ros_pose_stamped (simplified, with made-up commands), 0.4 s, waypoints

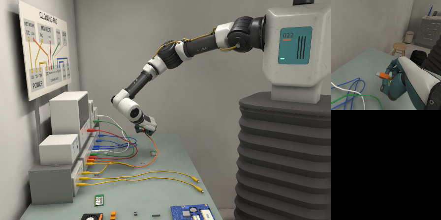R 42 -631 103, -31 -52 -80, -86 51 0, 3, tips 18 34 106, 19 59 109, 6 45 62, -10 43 55, -22 42 50. Base. Camera 966 154 470, -80 -57 -21, -58 81 0
pose: {position: {x: 0.0424, y: -0.6315, z: 0.1028}, orientation: {x: 0.467, y: -0.825, z: 0.158, w: 0.276}}
gripper: {position: 0.0033}
thumb: {thumb_x: 0.0178, thumb_y: 0.0336, thumb_z: 0.1062}
index: {index_x: 0.0189, index_y: 0.0587, index_z: 0.1086}
middle: {middle_x: 0.0064, middle_y: 0.0451, middle_z: 0.0620}
ring: {ring_x: -0.0097, ring_y: 0.0433, ring_z: 0.0552}
little: {little_x: -0.0224, little_y: 0.0424, little_z: 0.0500}
base: {forward: 0.0000, left: 0.0000, turn_left: 0.000}

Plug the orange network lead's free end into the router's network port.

pose: {position: {x: 0.0422, y: -0.6314, z: 0.1024}, orientation: {x: 0.467, y: -0.825, z: 0.158, w: 0.276}}
gripper: {position: 0.0000}
thumb: {thumb_x: 0.0197, thumb_y: 0.0426, thumb_z: 0.1022}
index: {index_x: 0.0206, index_y: 0.0487, index_z: 0.1026}
middle: {middle_x: 0.0064, middle_y: 0.0451, middle_z: 0.0619}
ring: {ring_x: -0.0098, ring_y: 0.0435, ring_z: 0.0551}
little: {little_x: -0.0212, little_y: 0.0424, little_z: 0.0505}
base: {forward: -0.0005, left: 0.0005, turn_left: 0.003}
